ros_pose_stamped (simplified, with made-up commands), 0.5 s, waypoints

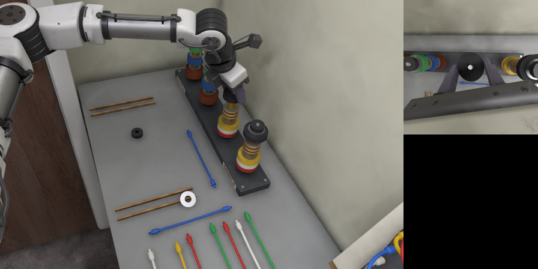R 854 -65 990, 41 -13 -90, -30 -95 0, 52. Base. Camera 250 -369 1555, 57 36 -74, 61 -79 8
pose: {position: {x: 0.8536, y: -0.0650, z: 0.9904}, orientation: {x: 0.964, y: -0.147, z: 0.217, w: 0.035}}
gripper: {position: 0.0518}
base: {forward: 0.0000, left: 0.0000, turn_left: 0.000}

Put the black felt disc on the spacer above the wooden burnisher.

pose: {position: {x: 0.8537, y: -0.0649, z: 0.9772}, orientation: {x: 0.965, y: -0.146, z: 0.217, w: 0.034}}
gripper: {position: 0.0721}
